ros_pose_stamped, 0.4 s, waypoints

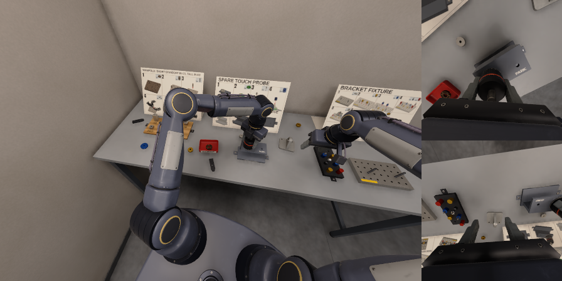R 527 -239 191, 33 6 -94, -16 99 0, 59. L 531 9 108, 0 0 -100, -45 -89 0, 52. Base. Camera 45 27 666, 59 23 -77, 37 -93 0
right_pose: {position: {x: 0.5269, y: -0.2386, z: 0.1912}, orientation: {x: -0.079, y: 0.983, z: 0.016, w: 0.167}}
right_gripper: {position: 0.0588}
left_pose: {position: {x: 0.5306, y: 0.0090, z: 0.1084}, orientation: {x: 0.973, y: -0.229, z: 0.000, w: 0.000}}
left_gripper: {position: 0.0520}
base: {forward: 0.0000, left: 0.0000, turn_left: 0.000}

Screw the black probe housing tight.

right_pose: {position: {x: 0.5268, y: -0.2387, z: 0.1912}, orientation: {x: -0.079, y: 0.983, z: 0.016, w: 0.167}}
left_pose: {position: {x: 0.5304, y: 0.0089, z: 0.1088}, orientation: {x: 0.968, y: -0.252, z: -0.001, w: 0.000}}
left_gripper: {position: 0.0620}
